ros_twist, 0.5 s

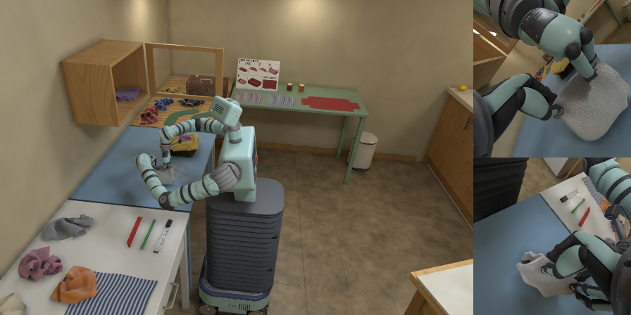R 440 -118 124, 1 -30 -95, -4 95 -30, 4, tips 11 24 105, 18 40 105, 3 42 105. L 523 -113 123, 2 -35 -94, -3 93 -35, 3, tips 13 -27 105, 18 -42 106, 2 -42 107. Base. Camera -56 1448 1227, 6 -84 -54, -99 -10 5

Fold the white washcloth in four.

right_twist: {linear: {x: -0.002, y: 0.055, z: -0.010}, angular: {x: -0.04, y: 0.00, z: 0.00}}
right_gripper: {position: 0.000}
right_thumb: {thumb_x: 0.000, thumb_y: 0.000, thumb_z: 0.000}
right_index: {index_x: 0.000, index_y: 0.000, index_z: 0.000}
right_middle: {middle_x: 0.000, middle_y: 0.000, middle_z: 0.000}
left_twist: {linear: {x: -0.002, y: 0.056, z: -0.009}, angular: {x: -0.03, y: 0.00, z: 0.01}}
left_gripper: {position: 0.000}
left_thumb: {thumb_x: 0.000, thumb_y: 0.000, thumb_z: 0.000}
left_index: {index_x: 0.000, index_y: 0.000, index_z: 0.000}
left_middle: {middle_x: 0.000, middle_y: 0.000, middle_z: 0.000}
cmd_vel: {linear: {x: 0.000, y: 0.000}, angular: {z: 0.000}}
